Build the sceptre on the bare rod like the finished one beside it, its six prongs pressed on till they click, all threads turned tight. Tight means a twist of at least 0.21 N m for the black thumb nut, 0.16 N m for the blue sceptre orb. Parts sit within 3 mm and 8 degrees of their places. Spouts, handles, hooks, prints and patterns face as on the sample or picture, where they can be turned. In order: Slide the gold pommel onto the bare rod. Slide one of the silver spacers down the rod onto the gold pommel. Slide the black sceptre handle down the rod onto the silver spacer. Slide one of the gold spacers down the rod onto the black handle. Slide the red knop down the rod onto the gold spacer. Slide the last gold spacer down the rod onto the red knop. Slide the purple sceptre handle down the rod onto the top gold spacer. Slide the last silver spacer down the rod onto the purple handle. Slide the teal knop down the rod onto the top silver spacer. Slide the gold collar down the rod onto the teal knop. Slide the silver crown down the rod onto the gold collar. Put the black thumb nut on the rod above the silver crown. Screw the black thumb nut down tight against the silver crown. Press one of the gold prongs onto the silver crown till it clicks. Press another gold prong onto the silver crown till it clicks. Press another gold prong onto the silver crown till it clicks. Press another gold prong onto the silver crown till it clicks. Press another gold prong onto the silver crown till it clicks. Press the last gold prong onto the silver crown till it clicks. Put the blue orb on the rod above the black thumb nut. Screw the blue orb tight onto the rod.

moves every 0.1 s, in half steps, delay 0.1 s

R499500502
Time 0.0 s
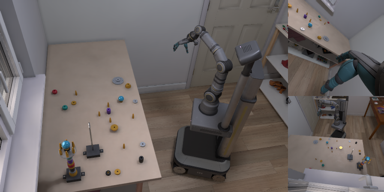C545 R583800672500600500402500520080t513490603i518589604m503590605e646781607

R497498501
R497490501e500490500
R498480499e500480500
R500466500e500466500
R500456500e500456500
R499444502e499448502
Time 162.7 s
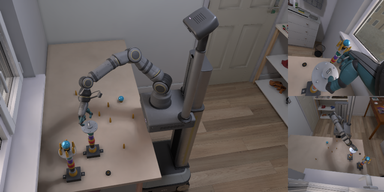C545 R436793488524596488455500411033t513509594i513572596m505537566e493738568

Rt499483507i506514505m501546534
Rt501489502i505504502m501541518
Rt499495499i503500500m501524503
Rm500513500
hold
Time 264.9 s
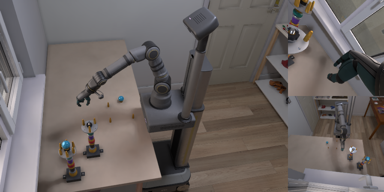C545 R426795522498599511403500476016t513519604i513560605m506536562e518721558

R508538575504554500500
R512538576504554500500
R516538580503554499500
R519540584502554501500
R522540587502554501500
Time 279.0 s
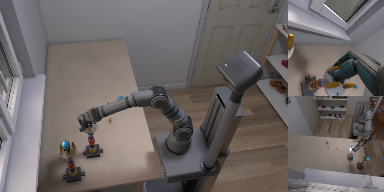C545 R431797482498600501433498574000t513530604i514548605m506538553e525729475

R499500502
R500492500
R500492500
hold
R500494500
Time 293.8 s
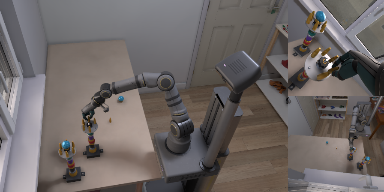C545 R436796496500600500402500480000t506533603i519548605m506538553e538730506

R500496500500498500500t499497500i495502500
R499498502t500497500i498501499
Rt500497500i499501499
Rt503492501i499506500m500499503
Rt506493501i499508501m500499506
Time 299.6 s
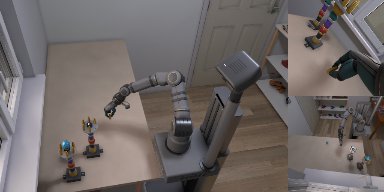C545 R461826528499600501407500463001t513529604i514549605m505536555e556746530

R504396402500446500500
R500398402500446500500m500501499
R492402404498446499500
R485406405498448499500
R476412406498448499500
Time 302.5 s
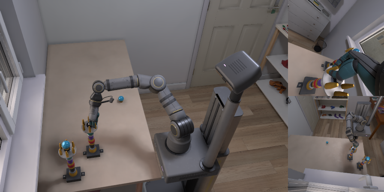C545 R446796484500600500470500405001t514529604i514549605m505537553e528750522

R500506500t501513496i501487495
R500512500t503523490i504477489m500500501
R500518500t504532482i507469481
R498524499t504532482m500501500
R497528501t504532482i507469480
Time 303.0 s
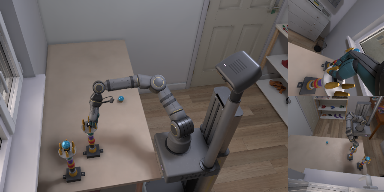C545 R446796484499600500470500405000t514530604i513548605m505537554e529750522

R497532501m500500499
R497532501t503531482i507468480
hold
hold
R497528501
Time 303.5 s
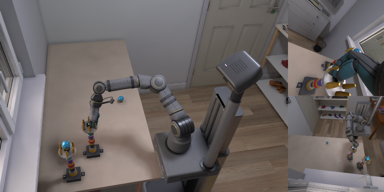C545 R446797484499600499470499405000t514530603i513548604m505538553e528751522

R497518501
R497508501
R497498501
R498490499
R500490500
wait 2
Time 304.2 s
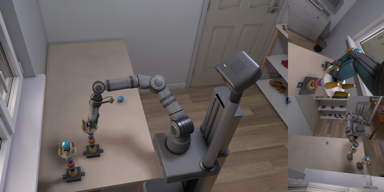C545 R446796484500600500470500404000t514530603i514548604m505538553e529750522

hold
R500494500500498500500t501518493i503483492
Rt500499500i500499500
R500494500i499501500
Rt499499500i498501500
Rt500499499i499501499
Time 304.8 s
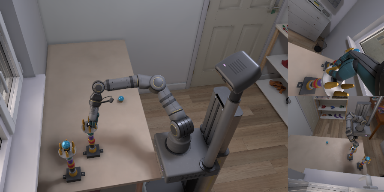C545 R446796484500600500471500404003t514528604i514550605m505538553e528750521

Rt500498500i500502500
Rt499495500i499505500m500499504
Rt499496501
R500488500m500499506
R500464500i500502500m500500505e497496497
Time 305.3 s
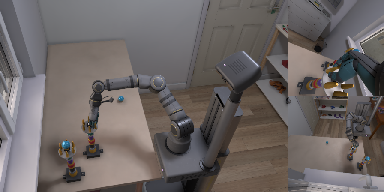C545 R446795485500600500471500404010t513523604i513555605m505536557e528750521

R500444500m500500504
R498438499m500501503
R500448500m500500502
hold
hold
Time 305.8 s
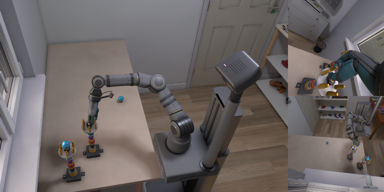C545 R446786485500600500471500404011t513523604i513556605m505536562e528748520

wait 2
R498500499
hold
Rt499496501i500505501m500500504
Rt499486502i500516502m499502518
Rt499475501i502525501m498519536
Rt500472498i505525498m499544537
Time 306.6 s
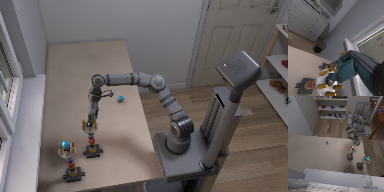C545 R446785484500600500471500404018t513518605i513563606m505536568e528748519

Rt501479497i505517497m500549524
Ri505508498m502533507
Rm502517500
hold
hold
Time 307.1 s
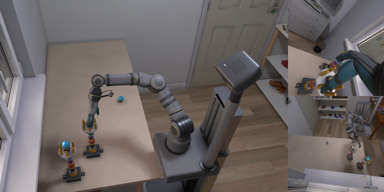C545 R446785484500600500471500404080t513490603i519589605m505587605e528748519

R504492521500510500500t500507501i500497501m500497500
R509486547498522499500t500513501i500492501m500490500
R514480575499536497500t499508501i500488501m500488500
R519480595499546497500t499506500i501490500m500490500
R522484604499550497500t500505500i501497499m500495500
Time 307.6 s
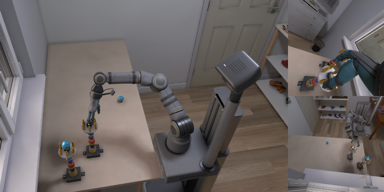C545 R447784490500600499463499407068t513499604i519580606m506581605e531747521

R524492610499554497500t500502500i500501500m499500500
R525502612501554498500t500511500i500496500m500495499
R527514613501554498500t500501500i500498500m500499500
R527528613500554500500t501514500i500493500m500493500e561494519
R528538614500552500500t500497500i500501500m500501501
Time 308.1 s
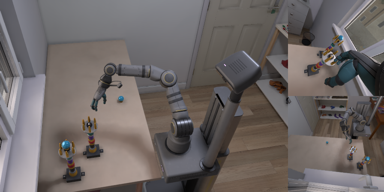C545 R452782511501600499433500426054t513507605i520574605m505574605e544742524

R528550616500552500500
R530558616500552500500m500503500
R531568617500554500500i500501500
R531574617502554501500
R531580617502554501500
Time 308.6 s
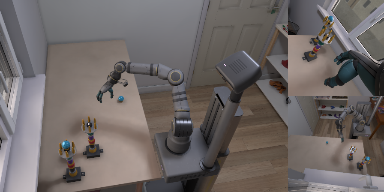C545 R458793535500600498410499457057t513505605i520575606m505574605e556743528

R531584617502554501500
R531588617502554501500
R533590618503552499500
R533592618503552499500
R532594615503552499500e500534522
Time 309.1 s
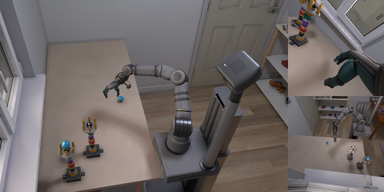C545 R465810558500600498400500491057t513505605i520575606m505575605e559746530

R532596615502552501500e493538523
R533596613502552501500e488542523
R533598613502552501500
R531598613503552499500
R529600607503550499500
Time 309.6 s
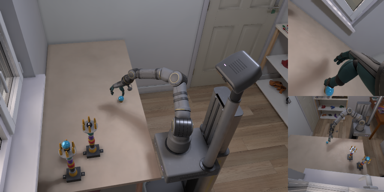C545 R472829581499600499403499526057t513504605i520575606m505575605e557754535

R526598600503546499500
R520588578503536499500
R514572554503524499500
R507548529
hold
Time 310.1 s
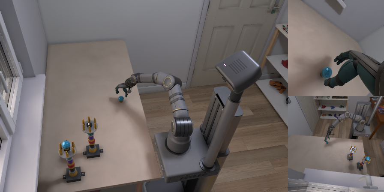C545 R476846597500600500413500550057t513504605i520575606m505575605e551765538

R498508504500502500500
hold
hold
R499500497
hold
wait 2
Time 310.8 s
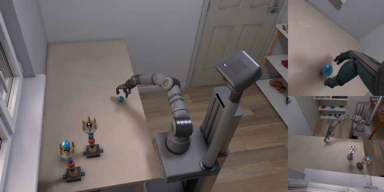C545 R477848598500600500414500551057t513504605i520575606m505575605e550766538

R490518504
R482536508
R482554508
R487556505t500502500i500498500m500497500
R493542501t500504500i500496500m500495500
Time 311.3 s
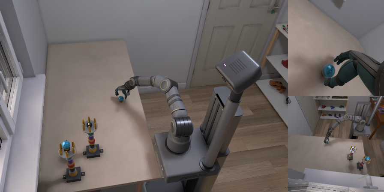C545 R475854599500600499414500551057t513505605i520575606m505575605e548770539

Rt500504500i500496500m500495500
Rt500504500i500496500m500495500
Rt500504500i500496500m500495500
Rt500504500i500495500m500495500
Rt500504500i500495500m500495500
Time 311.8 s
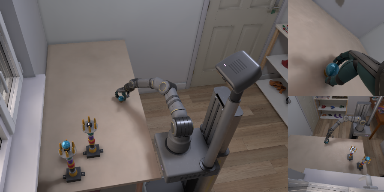C545 R474858599500600500414500551043t513511605i520568606m505566605e547774539

Rt500504500i500495500m500495500
Rt500504500i500495500m500495500
Rt500499500i500494500m500499500
Ri500497500
R498484495t500507499m500497499
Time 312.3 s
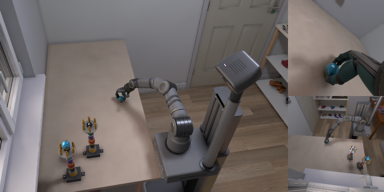C545 R474858599500600500414500551038t513511605i520562606m505562606e547774539

R498454490500498500500t501515498i499496499m500493498
R492420473500494500500m500494498
R484394446500488500500t501513498i499493498m500493498
R477386419500482500500t501513498m500492498
R472386400500478500500t501515497i499492498
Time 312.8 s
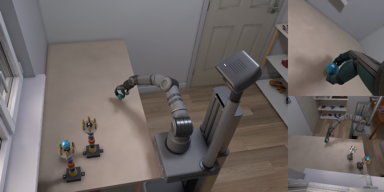C545 R472844593500600500412500547034t513514605i520561605m505561605e549762537

R471390388500474500500t501517497i499492499m500492498
R469392383500472500500t501518497m500492498e525416461
R469394383498472499500
R467396382498472499500i499491498m500491497
R468396380498472499500
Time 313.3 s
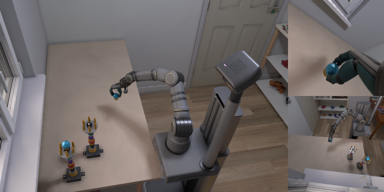C545 R466823572499600500405499531034t513515605i520561606m505561605e553745529

R468398380498472499500
R466400380498472499500
R466400380498472499500
R464402379500470500500
R465402377500470500500
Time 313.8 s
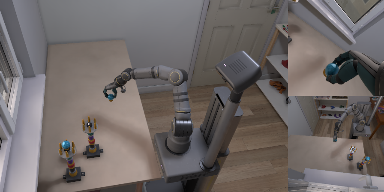C545 R460806551500600500401500515034t513514605i520561605m506561605e555736521

R463406376500470500500e499470465
R463408376498470499500
R459412375498468499500
R458414372498466499500
R453424368500464500500
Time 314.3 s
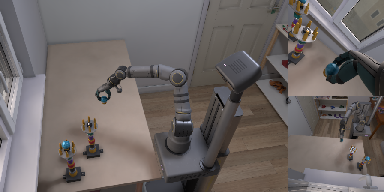C545 R453788527500600500400500495034t513514605i520561605m506561605e554729514

R450436366500462500500
R442456363499460502500
R437478365500458500500
R438500379500458500500
R446514402500464500500
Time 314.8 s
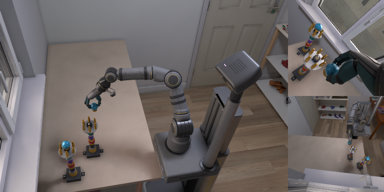C545 R441778499500600500406500466034t513514605i520561605m506561605e543730510

R461516432500474500500
R479512463
hold
R498500495499498502500
hold
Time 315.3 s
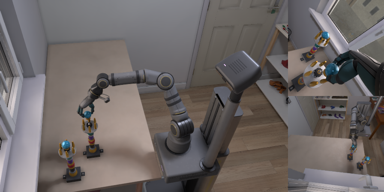C545 R436780490500600500410500455034t513514605i520561605m506561605e536733510

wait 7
R499500502
hold
hold
R504510491
R506520481
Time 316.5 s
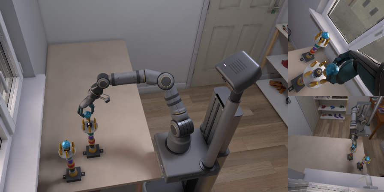C545 R436780490500600500411500455034t513514605i520561605m506561605e537733510

R507532479
R504536484
R503536493
R501530498
R500520500
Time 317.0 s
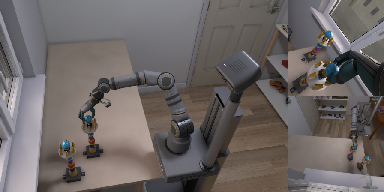C545 R437787488500600500411500455034t513514605i520561605m506561605e537733510

R500510500
hold
Rt499518496i499492498m499492498
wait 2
R500502500
R502502501500508500500
R503502499501544498500e518466458
